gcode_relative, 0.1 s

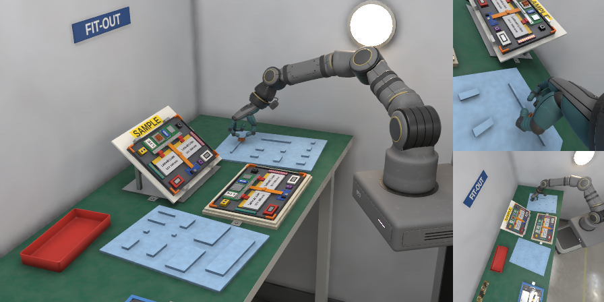R 421 -440 41, 1 6 -100, 99 -15 0, 10, tips 15 23 90, 15 56 92, 5 36 62. Base. Camera 716 1253 764, -13 -90 -41, -99 15 -3

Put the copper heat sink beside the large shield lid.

G91 G1 X-0.1 Y-7.1 Z-3.7 A-0.1 B0.0 C-2.2 S10.1
